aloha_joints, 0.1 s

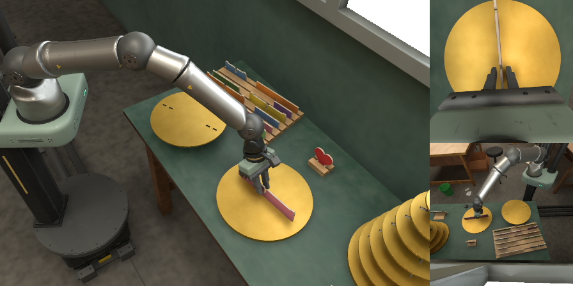R joints 15 67 -5 59 -11 38 43, 735 -259 48, 21 -27 -94, -78 -63 1, 20. Torso joints 493. Base. Camera 563 -940 1054, 2 65 -76, 100 -3 0
[0.254, 1.165, -0.090, 1.036, -0.192, 0.667, 0.745, 0.18, 0.493, 0.000, 0.000, 0.000]

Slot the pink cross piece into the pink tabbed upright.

[0.254, 1.162, -0.090, 1.036, -0.192, 0.669, 0.744, 0.18, 0.493, 0.000, 0.000, 0.000]
